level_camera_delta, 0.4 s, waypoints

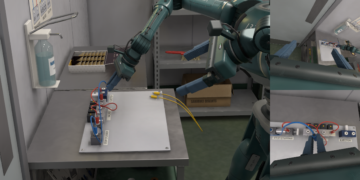R -115 644 1551, -59 80 4, -21 -21 96, 12. L 109 348 909, -75 53 40, 22 -37 90, 110. Base. Camera 795, -1 39 92, 100 3 0

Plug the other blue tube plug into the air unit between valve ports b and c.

R468527521472505540489 L500500500500500500500 B500500500
